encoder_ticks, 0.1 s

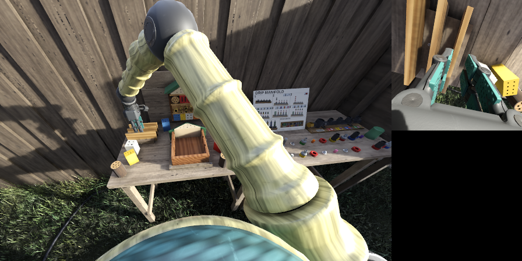R joints 127 -16 24 74 -12 -52 132, 822 154 130, -1 1 -100, -99 14 1, 25. Torso joints 663. Base. Camera 131 -22 668, 72 -20 -67, -27 -96 0
3487,1871,2317,2894,1910,1454,3550,25,663,0,0,2048

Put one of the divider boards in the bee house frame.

3480,1869,2318,2883,1909,1454,3549,25,664,0,0,2048
